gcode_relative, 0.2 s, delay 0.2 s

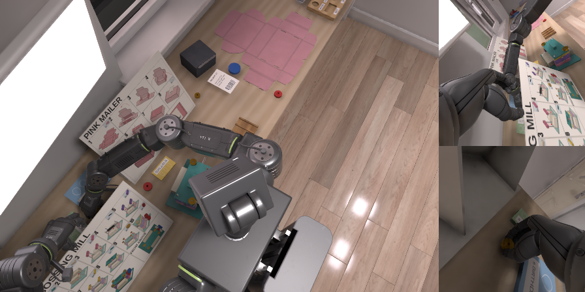R 518 150 14, 0 0 -100, -1 100 0, 15, tips 11 24 105, 20 53 106, 4 51 105, -8 34 51, -18 33 46. L 401 222 323, 0 0 -100, -38 92 0, 40, tips 12 -13 104, 20 -66 105, 6 -66 105, -8 -34 55, -18 -33 50. Base. Camera 44 120 1178, 18 -34 -92, -86 -52 2

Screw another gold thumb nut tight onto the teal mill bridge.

T1 G91 G1 X0.4 Y-0.2 Z13.1 A0.0 B0.0 C0.0 S0.2
T1 M100 (thumb) 0.3 0.9 0.1
T1 M100 (middle) -0.1 -1.0 -0.4
T1 M100 (ring) 0.1 -0.1 -1.3
T2 G91 G1 X0.0 Y0.0 Z0.0 A0.0 B0.0 C0.0 S39.7
